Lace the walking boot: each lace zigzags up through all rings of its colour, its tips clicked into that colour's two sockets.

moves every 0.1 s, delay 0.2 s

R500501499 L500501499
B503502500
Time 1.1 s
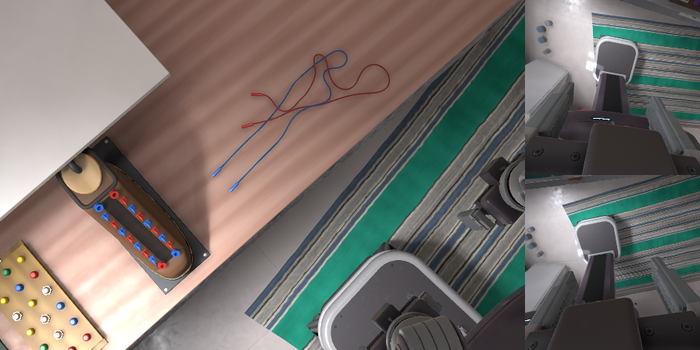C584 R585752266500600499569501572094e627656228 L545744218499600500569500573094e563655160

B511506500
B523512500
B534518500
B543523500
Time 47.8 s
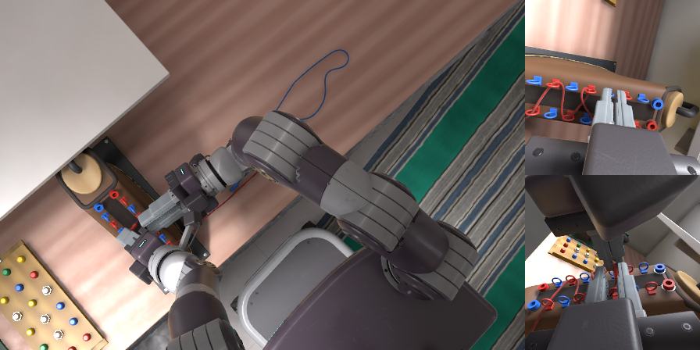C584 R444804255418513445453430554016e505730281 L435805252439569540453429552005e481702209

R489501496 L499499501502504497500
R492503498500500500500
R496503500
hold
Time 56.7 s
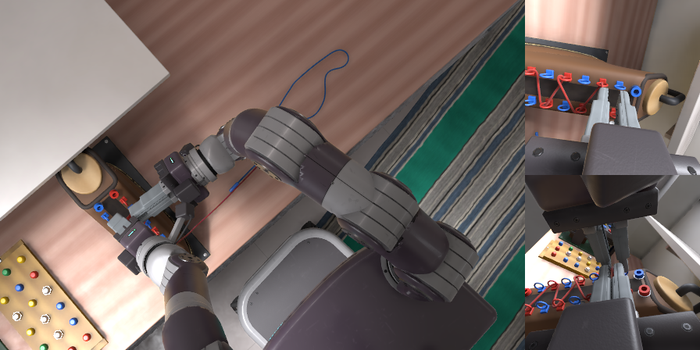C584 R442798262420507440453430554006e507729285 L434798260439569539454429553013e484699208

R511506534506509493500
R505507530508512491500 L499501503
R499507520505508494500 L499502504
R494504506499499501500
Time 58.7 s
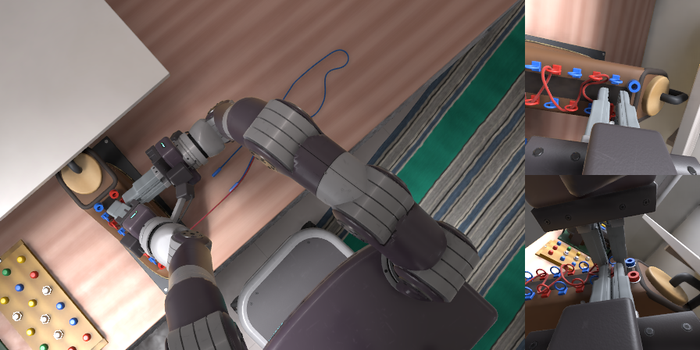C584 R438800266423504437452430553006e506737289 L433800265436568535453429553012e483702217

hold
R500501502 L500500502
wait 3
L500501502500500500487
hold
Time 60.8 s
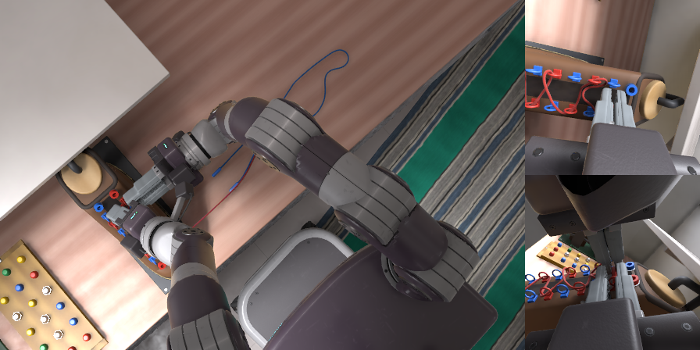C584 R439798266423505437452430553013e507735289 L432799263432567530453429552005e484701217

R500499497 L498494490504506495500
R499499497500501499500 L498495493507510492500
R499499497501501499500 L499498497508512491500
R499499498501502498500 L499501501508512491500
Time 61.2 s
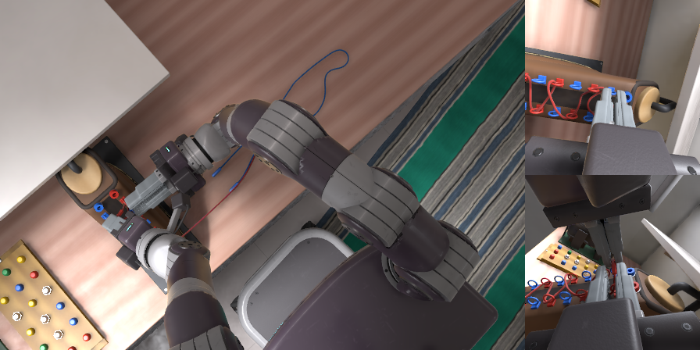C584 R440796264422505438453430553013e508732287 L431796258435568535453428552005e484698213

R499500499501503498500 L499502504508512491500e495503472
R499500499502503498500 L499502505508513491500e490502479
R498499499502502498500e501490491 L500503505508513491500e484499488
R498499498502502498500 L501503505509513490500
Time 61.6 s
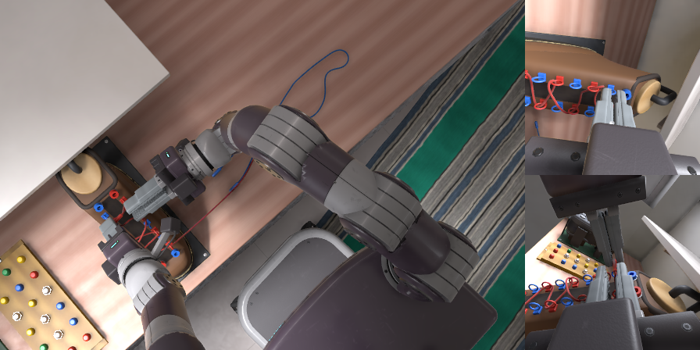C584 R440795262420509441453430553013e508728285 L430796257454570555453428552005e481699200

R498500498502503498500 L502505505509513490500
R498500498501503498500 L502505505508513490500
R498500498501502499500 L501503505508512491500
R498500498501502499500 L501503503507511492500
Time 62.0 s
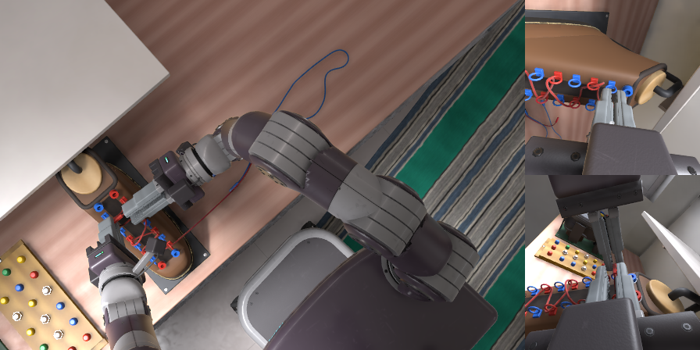C584 R439794260418513444453430553013e509725282 L429796258475567570453428552005e470699200

R498499497501501499500 L501503503506510493500
R498499497501501499500 L501503503505509494500
R496501498 L500502503504506495500
R493505500 L500502502502503498500
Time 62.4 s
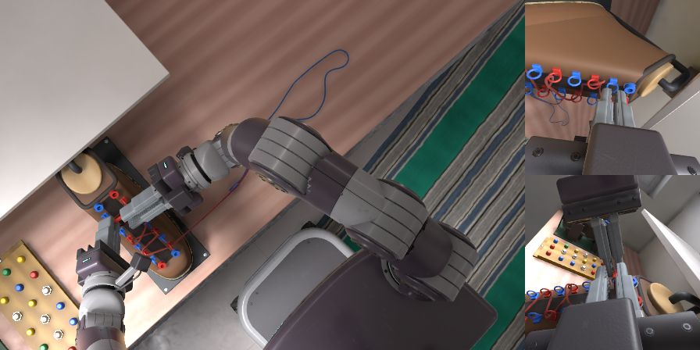C584 R438794259417515446453430553013e509723280 L430797259491562578453429552005e463701199

R492506502
R496504502
hold
hold
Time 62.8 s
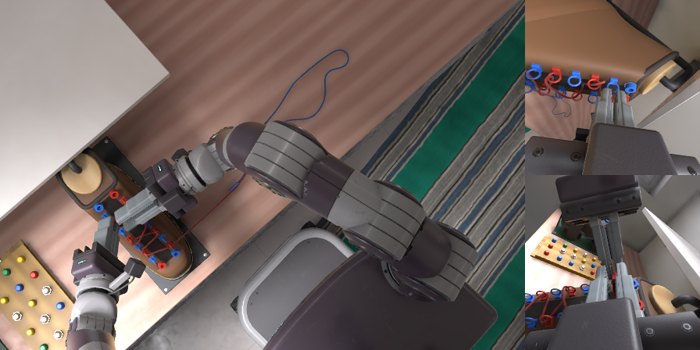C584 R436795258417515446453429553013e507724279 L430797259496560580453429552005e460703199

R500502502500500500487
hold
hold
hold
hold
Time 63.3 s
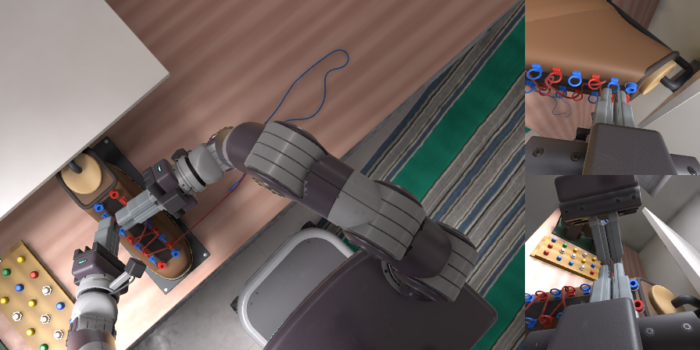C584 R436795258417515447453429553006e507724279 L430798259496561579453429552005e460703199

hold
L500501502500500500515
hold
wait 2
L497501498
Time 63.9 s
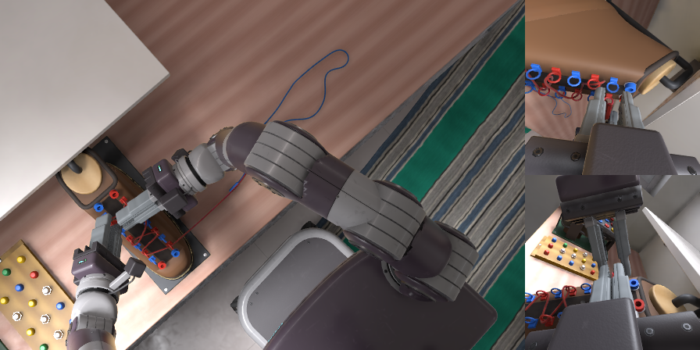C584 R436795258417515447453429553006e507724279 L430797259496561579453429552020e460703199

L490498489
R499500502500502499500 L483495478
R499500502500505497500 L479493466
R500499501500509496500 L479491461
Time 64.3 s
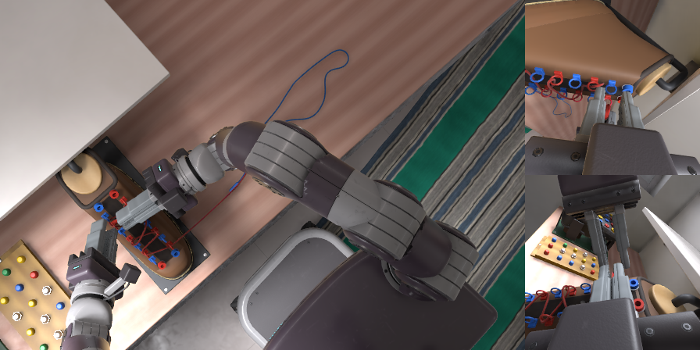C584 R436795258417515447453429553006e507724279 L427796255496561580453428552020e459702197

R500498502501513494500 L482490463500500499500
R500497503501516492500 L486492469
R499498504501517492500 L489495477500500500500
R499498504501518492500 L492497486
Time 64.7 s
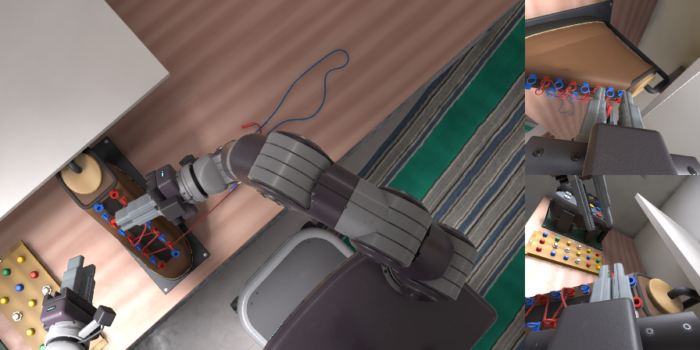C584 R436793258410524463458433561006e509716272 L418791237496560580453429552020e456699185

R499498504501518491500
R500498504501518491500 L499501501
R499498505501518491500
R499498506501518491500
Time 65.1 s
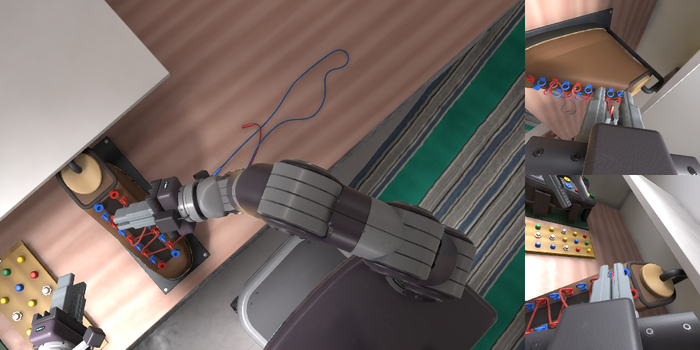C584 R435792259407536488467437570006e512708262 L416790233496560580453429552020e455699183

R498498506501518491500
R498499507502518491500
R498499507502518491500
R498500507501518491500
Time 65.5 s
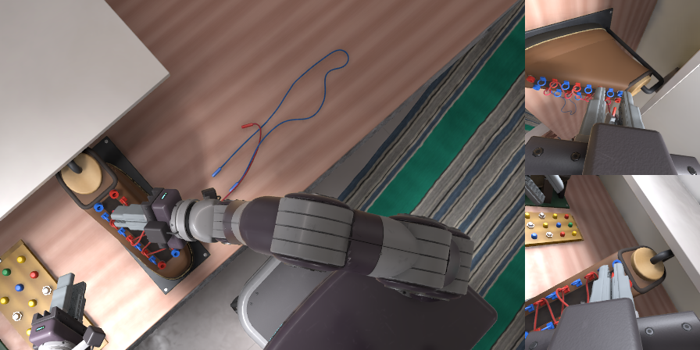C584 R435791261413548513478439576006e515702252 L416790233496560580453429552020e455699183

R498500508501518492500
R497500508501517492500
R498501507501515493500
R499502506501512494500
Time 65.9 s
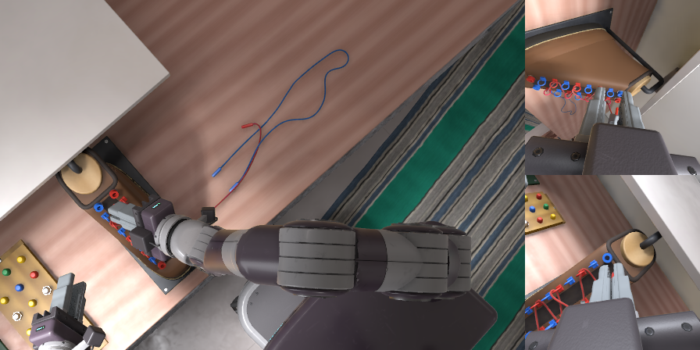C584 R434790263426558535490439579006e515700245 L416790233496560580453429552020e455699183

R500502506501509496500
R500502505500506497500
R500502503500503499500
hold
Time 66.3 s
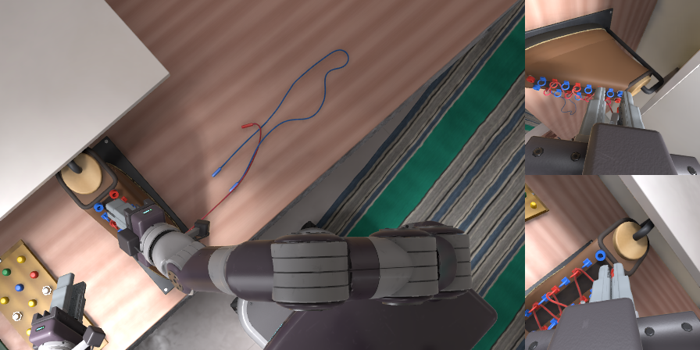C584 R434790264435562544496439579006e514700243 L416790233496560580453429552020e455699183

hold
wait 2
R501502503
hold
hold
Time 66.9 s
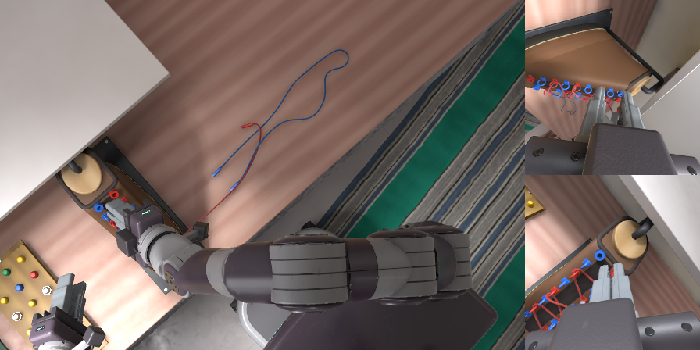C584 R434790264436562545497439579006e513700242 L416790233496560580453429552020e455699183

hold
R499507506500502498500
R497512510500502497500
R496512510
R497510508
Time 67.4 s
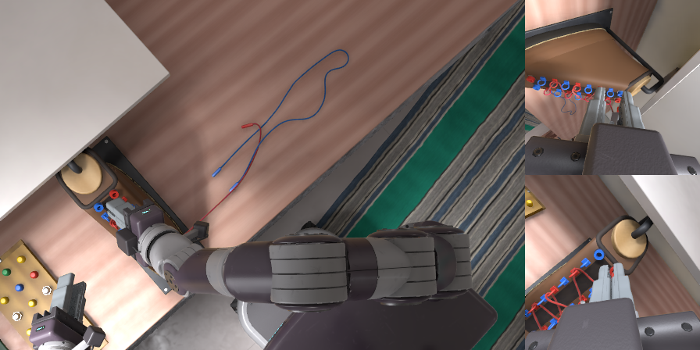C584 R434792266438563547497439579006e511702243 L416790233496560580453429552020e455699183

R497508506
R496509507500501500500
R495510508
R495511509
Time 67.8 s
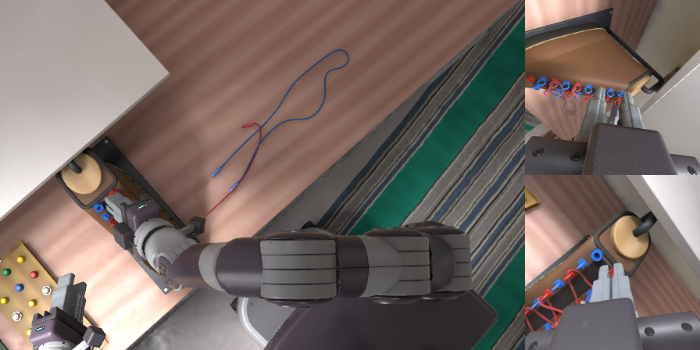C584 R433794267438563547497439579006e509704244 L416790232496560580453428552020e455699183

hold
hold
hold
R498506505
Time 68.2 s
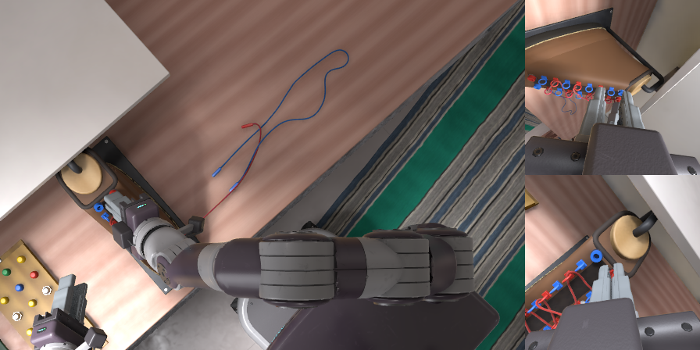C584 R432795268439563547498439579006e509705244 L417790232496560580453428552020e455699183

R500503503
R500503502
hold
hold
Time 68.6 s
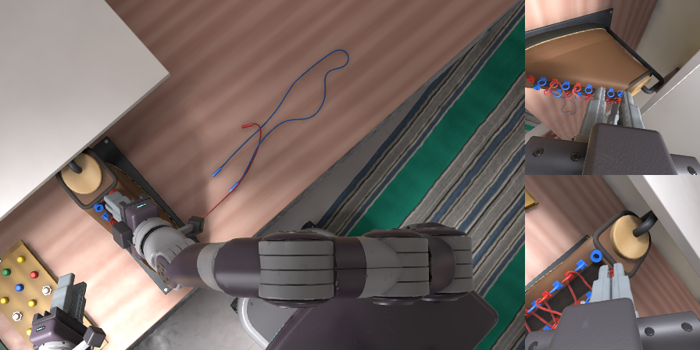C584 R432795268439564547498439579006e509704244 L416791233496560580453429552020e455699183

hold
R501502502
R501501502
hold
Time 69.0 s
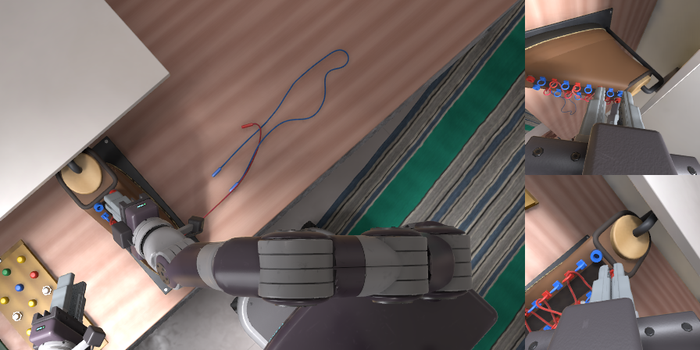C584 R432795268439563547498439579006e509704244 L416790233496560580453429552020e455699183

hold
R501501501
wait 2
R501501501500500500515
hold
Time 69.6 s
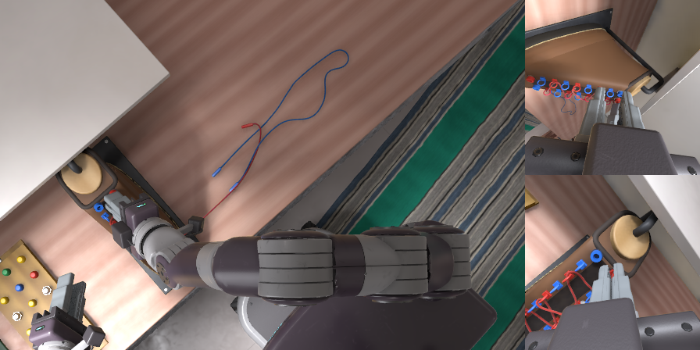C584 R432795268439564547498439579006e510704243 L416790233496560580453429552020e455699183

hold
hold
R503498500499499500500
R508491495497498501500
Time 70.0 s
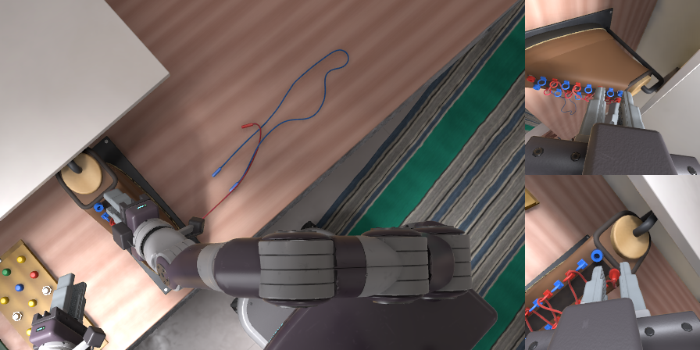C584 R432795267439564547498439579021e510704243 L416790233496560580453429552020e455699183

R517490495495498501500
R528497502493497501500 L501501501
R534508513491496501500
R534519523490496501500
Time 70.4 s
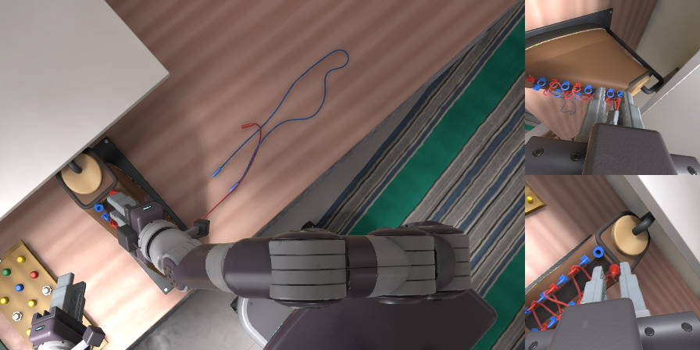C584 R437791265437565542496443582021e517698244 L416790233496560580453429552020e455699183

R533527529490496500500
R532529530490496500500
R531529529490496501500
R531530529490495501500
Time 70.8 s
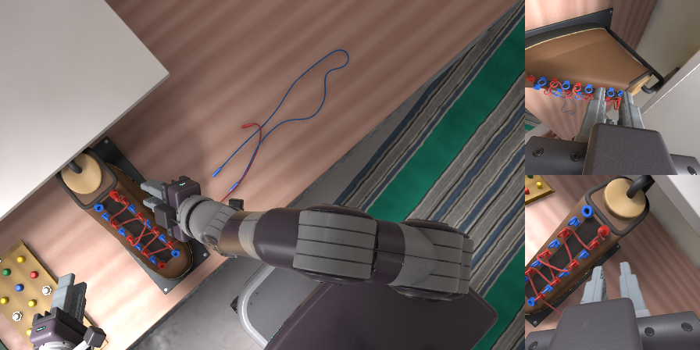C584 R452798275434570529491455589021e522699255 L416790233496560580453429552020e455699183

R530530530490495501500
R530530530490495501500
R529529530490495501500
R529529530491496500500
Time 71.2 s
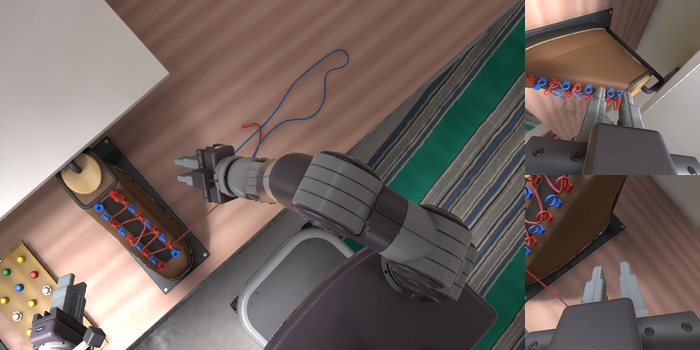C584 R463809285432571516487466593021e522703268 L416790233496560580453429552020e455699183

R529530530491496500500
R529530530491496501500
R529529530491496501500
R529529531490495501500
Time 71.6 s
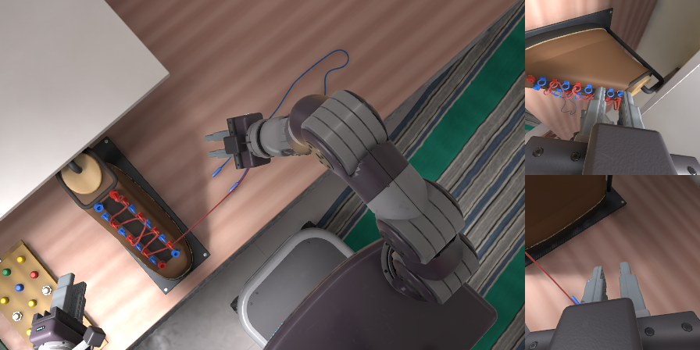C584 R477823299430572500480482596021e529717294 L416790233496560580453429552020e455699183

R527528528491496501500
R524525525493497500500
R518520520494497500500
R513515515496498500500
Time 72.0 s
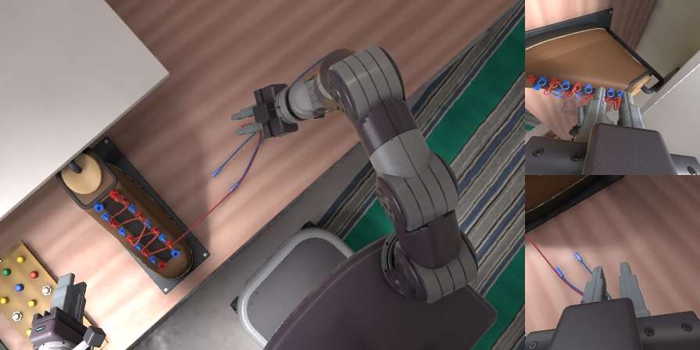C584 R488833310429570487475494597021e536727307 L416790233496560580453429552020e455699183

R508510510497499500500
R504505505
hold
hold
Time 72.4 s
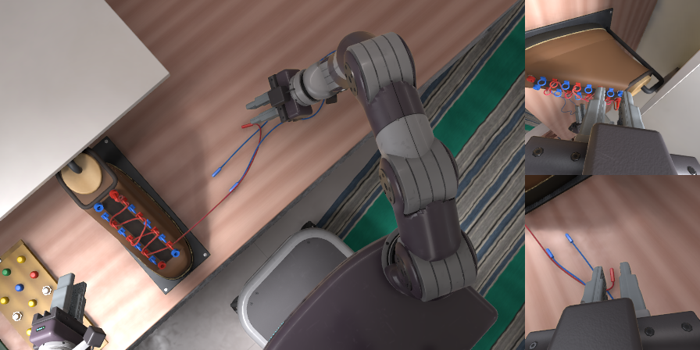C584 R494839316430568479472500596021e542735313 L416790233496560580453429552020e455699182

hold
hold
hold
R499502502
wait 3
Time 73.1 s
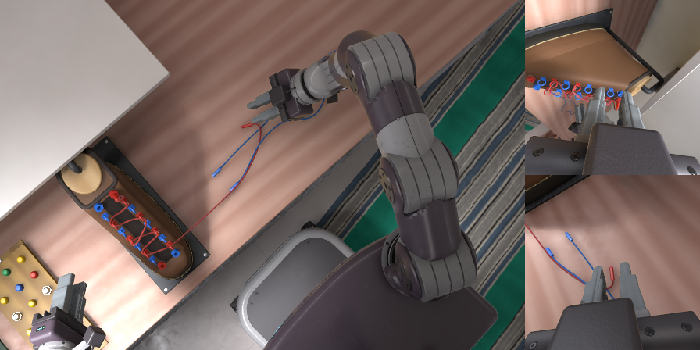C584 R494839316430568479472500596021e542735313 L416790233496560580453429552020e455699183

R499510500
R498519497
R498523496
R498520497
R499513499
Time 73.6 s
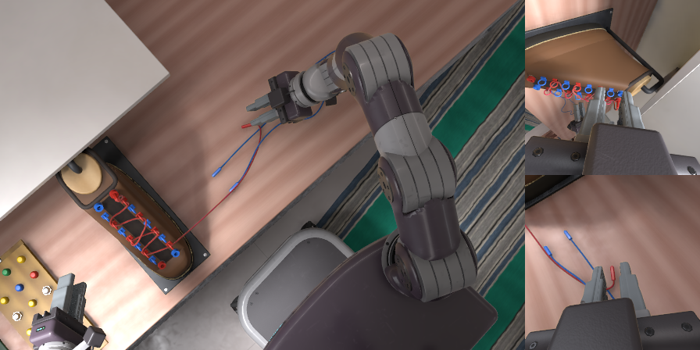C584 R493844315430568479472501596021e541740314 L416790233496560580453429552020e455699183

hold
hold
hold
R496511501
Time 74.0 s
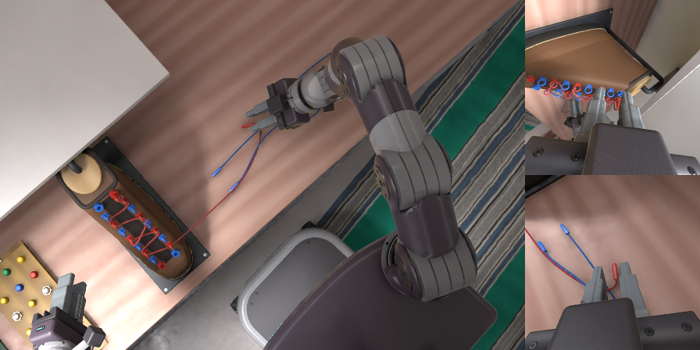C584 R493848314430568479472500596021e540743315 L416790233496560580453429552020e455699183

R493519500
R495517500
R498510502
R500505502
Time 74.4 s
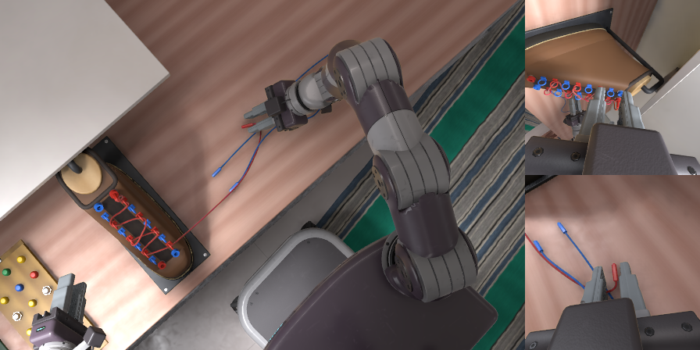C584 R492852313430568479472500596021e539746315 L416790233496560580453429552020e455699183

hold
hold
hold
R500503502500500500479
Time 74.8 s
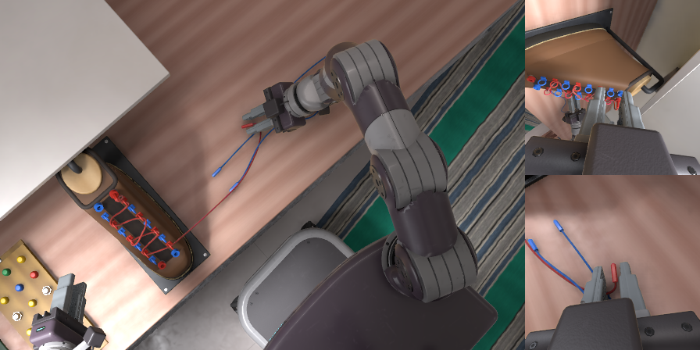C584 R491853313430568479472500596021e538748315 L416790233496560580453429552020e455699183

hold
hold
hold
hold
hold
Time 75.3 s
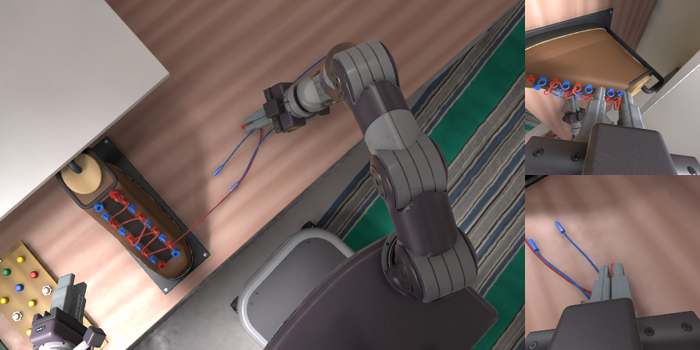C584 R491853313430568479472500596005e538748315 L416790233496560580453429552020e455699183

R499494502497504499500
R498484500492509498500
R493480489488512497500
R488481478485514496500
R485484470483516496500
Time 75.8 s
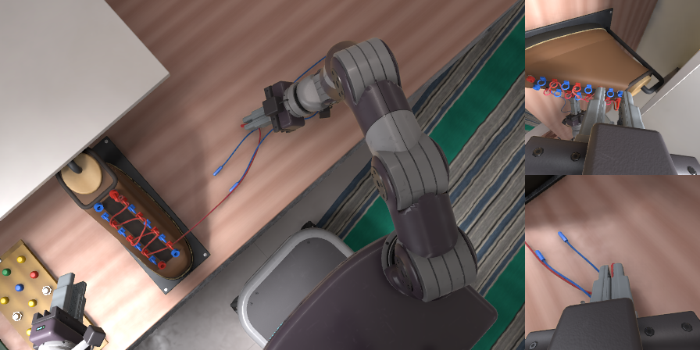C584 R490848311429568481484511598005e537742313 L416790233496560580453429552020e455699183

R484487465481517496500
R483489464481518496500
R483490464481518496500
R484491463481517496500
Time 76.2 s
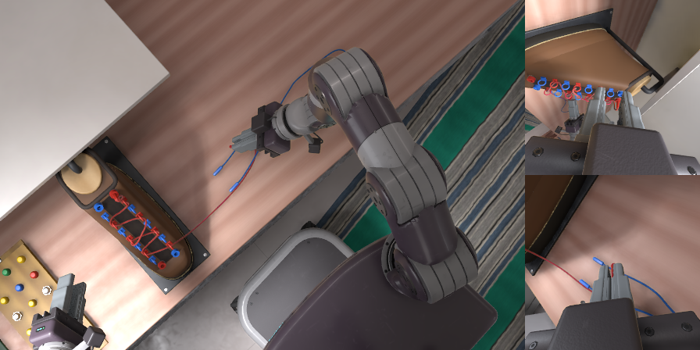C584 R484841296429568481511536593005e528734305 L416790233496560580453429552020e455699183

R484490463481517497500
R484490463481518497500
R485491463482518496500e470487465 Le500500495
R485491463482517496500
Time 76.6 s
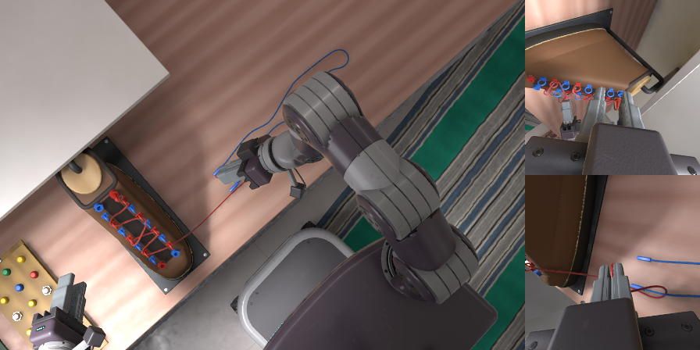C584 R478837281429568482533556576005e520731297 L416790233496560580453429552020e455699183

R484491463481517496500
R483491463481517496500
R483491462481517496500
R483492462481518496500
